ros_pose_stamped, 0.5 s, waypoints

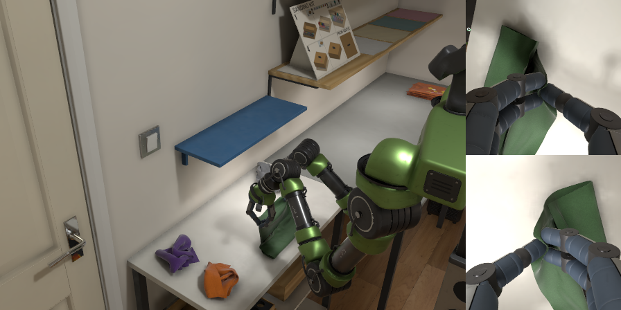R 564 -155 98, 0 0 -100, -98 21 0, 0, tips 0 -6 143, 12 6 145, -12 6 145. L 540 42 105, 0 0 -100, 92 39 1, 0, tips 0 6 143, 12 -7 145, -12 -7 145. Camera -189 1071 1093, 55 -67 -50, -76 -64 1
right_pose: {position: {x: 0.5637, y: -0.1548, z: 0.0977}, orientation: {x: 0.630, y: -0.777, z: -0.001, w: 0.000}}
right_gripper: {position: 0.0000}
right_thumb: {thumb_x: 0.0000, thumb_y: -0.0057, thumb_z: 0.1425}
right_index: {index_x: 0.0115, index_y: 0.0061, index_z: 0.1451}
right_middle: {middle_x: -0.0115, middle_y: 0.0061, middle_z: 0.1448}
left_pose: {position: {x: 0.5399, y: 0.0419, z: 0.1052}, orientation: {x: 0.551, y: 0.835, z: 0.003, w: 0.001}}
left_gripper: {position: 0.0000}
left_thumb: {thumb_x: 0.0000, thumb_y: 0.0057, thumb_z: 0.1428}
left_index: {index_x: 0.0115, index_y: -0.0067, index_z: 0.1449}
left_middle: {middle_x: -0.0115, middle_y: -0.0070, middle_z: 0.1449}

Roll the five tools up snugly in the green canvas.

right_pose: {position: {x: 0.5866, y: -0.1541, z: 0.0890}, orientation: {x: 0.619, y: -0.785, z: 0.028, w: -0.020}}
right_gripper: {position: 0.0001}
right_thumb: {thumb_x: 0.0000, thumb_y: -0.0010, thumb_z: 0.1406}
right_index: {index_x: 0.0115, index_y: 0.0027, index_z: 0.1435}
right_middle: {middle_x: -0.0115, middle_y: 0.0026, middle_z: 0.1435}
left_pose: {position: {x: 0.5632, y: 0.0429, z: 0.0956}, orientation: {x: 0.563, y: 0.825, z: 0.034, w: 0.022}}
left_thumb: {thumb_x: 0.0000, thumb_y: 0.0008, thumb_z: 0.1407}
left_index: {index_x: 0.0115, index_y: -0.0035, index_z: 0.1434}
left_middle: {middle_x: -0.0115, middle_y: -0.0020, middle_z: 0.1429}
